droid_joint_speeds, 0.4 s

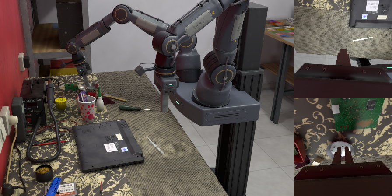R joints 17 62 -10 54 -16 72 -14, 543 -408 31, -26 0 -97, 0 -100 0, 10. L joints -3 3 -26 111 -20 59 -14, 340 383 233, 0 1 -100, 0 -100 -1, 0. Torso joints 499. Base. Camera 653 1405 747, -22 -89 -41, -97 24 1

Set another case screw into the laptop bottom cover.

[0.00, 0.02, 0.00, -0.01, 0.00, -0.01, 0.00, 1.00, 0.00, 0.00, 0.00, 0.00, 0.00, 0.00, 0.00, 1.00, 0.000, 0.000, 0.000, 0.000]
